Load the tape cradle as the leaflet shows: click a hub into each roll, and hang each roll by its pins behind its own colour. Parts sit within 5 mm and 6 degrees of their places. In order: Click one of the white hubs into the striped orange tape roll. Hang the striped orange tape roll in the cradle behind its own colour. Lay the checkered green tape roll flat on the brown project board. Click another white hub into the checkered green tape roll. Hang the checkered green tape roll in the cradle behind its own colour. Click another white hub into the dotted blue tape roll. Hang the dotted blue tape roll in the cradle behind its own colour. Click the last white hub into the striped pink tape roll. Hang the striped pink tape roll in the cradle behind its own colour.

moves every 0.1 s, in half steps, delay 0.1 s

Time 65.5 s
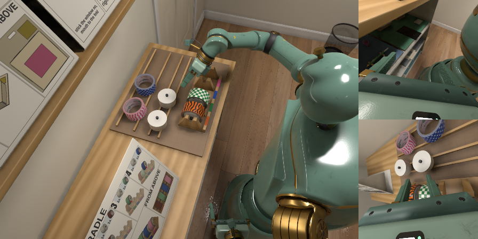C560 R496705413443578474516542589040e589689455 L540759303494548588600504504110e562693198

R470510500525474517500
R472508498525474517500
R472508498525474517500
R470508497525474517500
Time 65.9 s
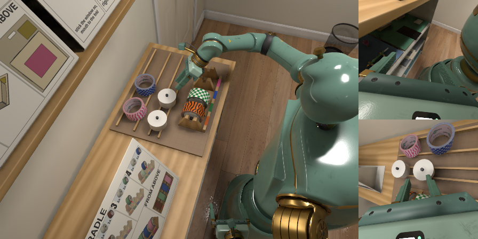C560 R490707413439575477494525597040e586690454 L540759303494548588600504504110e562693198

R472508498523476516500
R476508500520480513500
R482504499515484511500
R487502499512488508500
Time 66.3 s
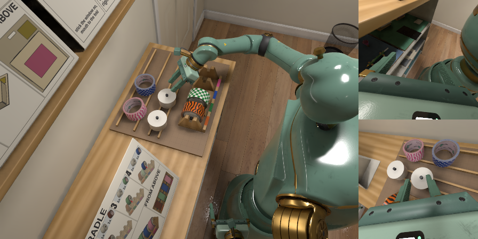C560 R483709413435573479475506597040e583690453 L540759303494548588600504504110e562693198

R493500499
hold
hold
hold
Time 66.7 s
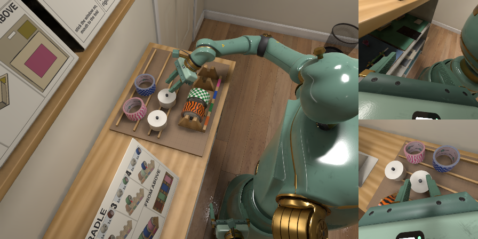C560 R481709413433571479470500595040e582690453 L540759303494548588600504504110e562693198

hold
R493514496500500500497
R484528494500500500494
R478544494
R480554492
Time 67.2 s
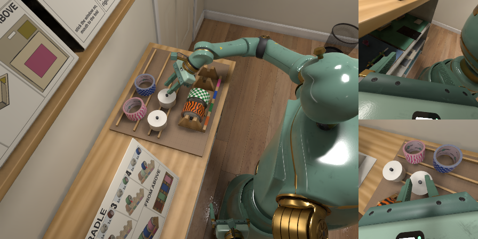C560 R479713412433571479470500595034e581692451 L540759303494548588600504504110e562693198

R488546495
R496530499
R500514500500500503500
hold
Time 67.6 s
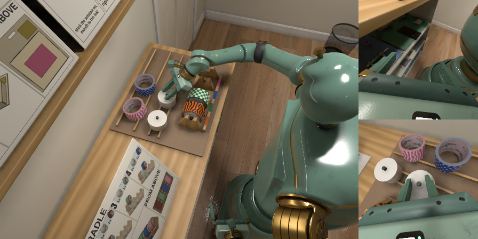C560 R477722412433571479469500595034e580696449 L540759303494548588600504504110e562693198

hold
hold
R501502499499500499466
hold
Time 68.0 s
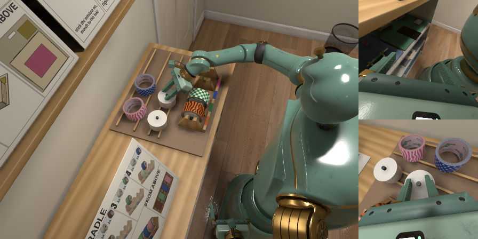C560 R477722412432571479469499595032e580697449 L540759303494548588600504504110e562693198

hold
hold
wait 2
R501488501
R501470501
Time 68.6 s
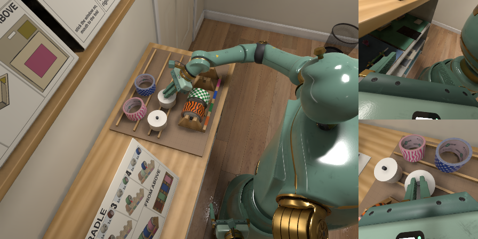C560 R477722411433571479469500595010e580697449 L540759303494548588600504504110e562693198

R500438500
R497418506
R493428537501508499500
R488452573500518500500
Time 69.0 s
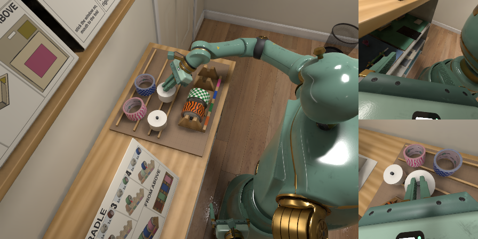C560 R476709413433571479470500595010e578692450 L540759303494548588600504504110e562693198

R484474591500520500500
R484486591500518500500
R488492570500514500500
R492496544501510501500
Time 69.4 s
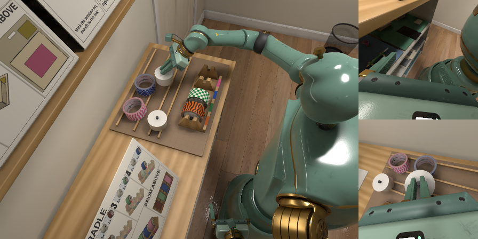C560 R473704431431571488483501599010e579687453 L540759304494548588600504504110e562693198

R497498521
R499498507
hold
hold
hold
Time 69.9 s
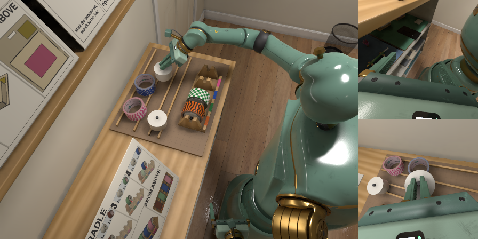C560 R473703435430571490486500599010e579686453 L540759303494548588600504504110e562693198

R479498497
R454498494
R433500490
R423500489
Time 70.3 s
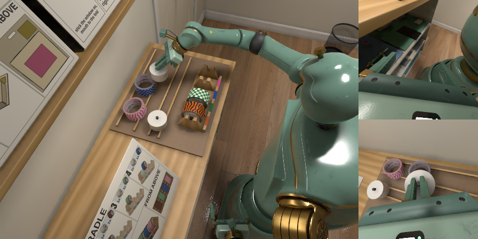C560 R466703435431571490486500599010e574686451 L540759303494548588600504504110e562693198

R424504488
R433512490
R457522493
R483528498
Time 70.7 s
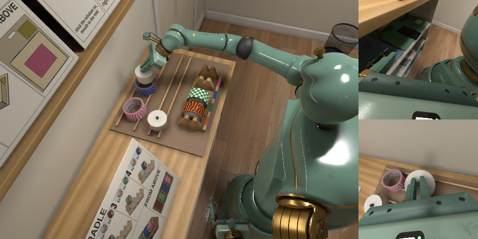C560 R451705433431571490486500599010e560684443 L540759303494548588600504504110e562693198

R499532501
R503532500
R501540499
R500548500
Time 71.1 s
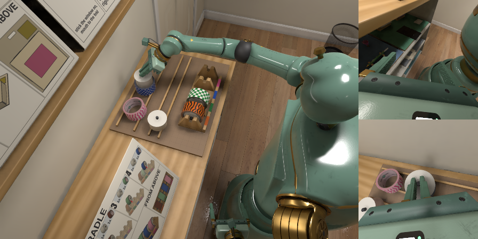C560 R450712433430571490486500599010e559687441 L540759303494548588600504504110e562693198

R500546500e502528489
R501536499
R503526500
R503520500
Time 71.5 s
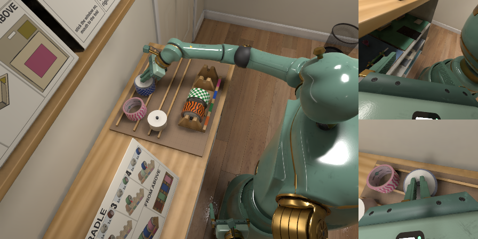C560 R450721433430571490486500599010e560692439 L540759303494548588600504504110e562693198

hold
hold
R501506501
R501500501
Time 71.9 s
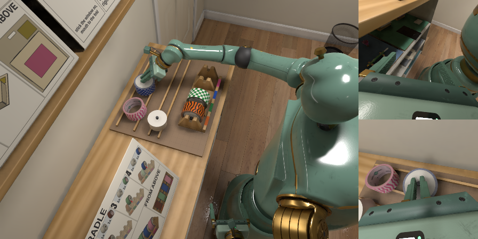C560 R450721433429570491486499599010e560693438 L540759303494548588600504504110e562693198

R501492501
R500484500
R500484500
R501492499
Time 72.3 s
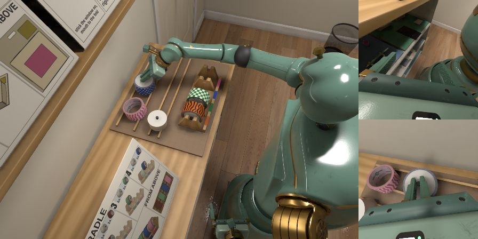C560 R450720433430571490486500599010e560692439 L540759304494548588600504504110e562693198

hold
hold
R503502500
R501508499
R500508500
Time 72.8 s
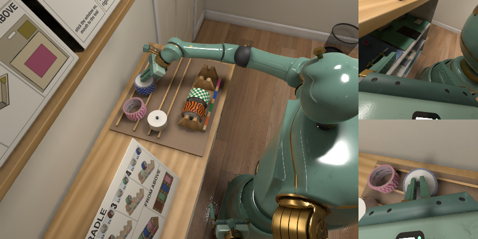C560 R450720433430571490486500599010e560692439 L540759303494548588600504504110e562693198

R500504500500500500540
R503500500500500500540
R503498500500500500540
R500500500500500500540
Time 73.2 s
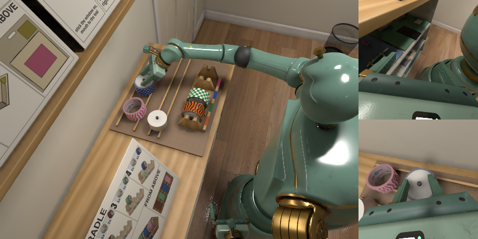C560 R450721433430571490486500599059e560692439 L540759303494548588600504504110e562693198

R500500500500500500540
R501500499500500500522
hold
hold
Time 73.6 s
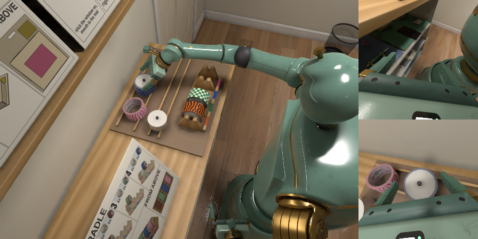C560 R450721433430571490486500599110e560692439 L540759303494548588600504504110e562693198

R500498500
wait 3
R501506501500500503500
R501514501497500506500
R501522501498500511500
